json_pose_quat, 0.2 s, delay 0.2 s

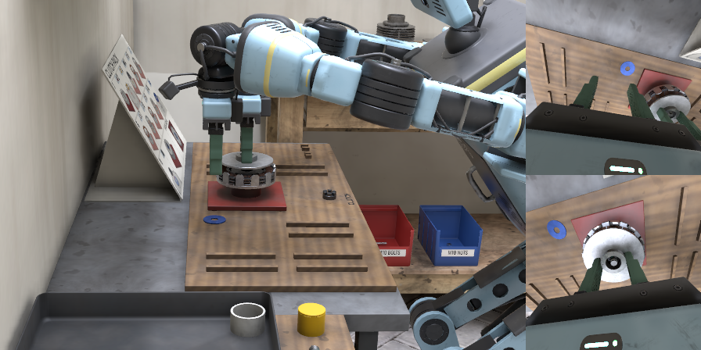R 582 58 886, -1 0 -100, -1 -100 0, 41. L 644 217 917, 1 0 -100, 0 -100 0, 52. Base. Camera 666 1685 1374, -7 -95 -31, -100 6 3
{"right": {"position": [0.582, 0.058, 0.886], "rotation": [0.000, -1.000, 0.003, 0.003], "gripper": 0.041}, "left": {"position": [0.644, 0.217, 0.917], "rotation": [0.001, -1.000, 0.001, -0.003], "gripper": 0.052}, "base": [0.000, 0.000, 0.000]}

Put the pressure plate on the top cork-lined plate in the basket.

{"right": {"position": [0.583, 0.057, 0.870], "gripper": 0.028}}
